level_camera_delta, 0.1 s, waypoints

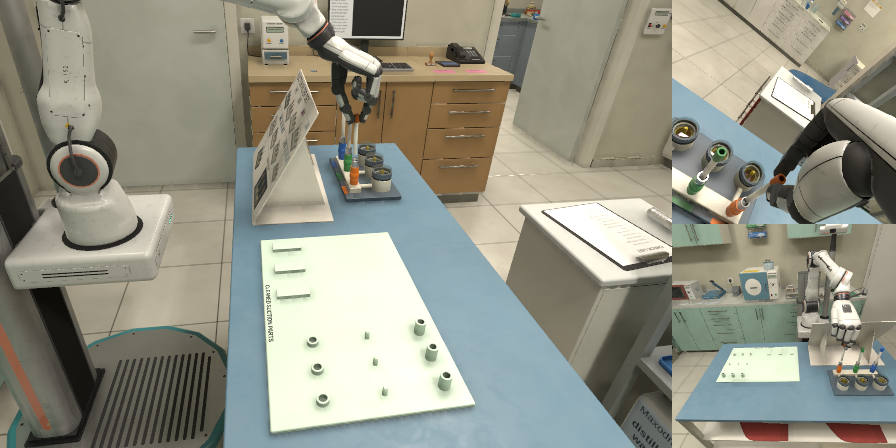R 63 325 1047, 8 100 0, 98 -7 17, 0, tips 22 51 177, 23 80 178, 9 64 89, -15 61 79, -31 59 72. Base. Camera 541, 2 52 86, 100 -4 0

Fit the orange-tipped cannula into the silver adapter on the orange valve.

R502504500500500500500t501513496i501489496m500499500r500500500l501499501 B500500500
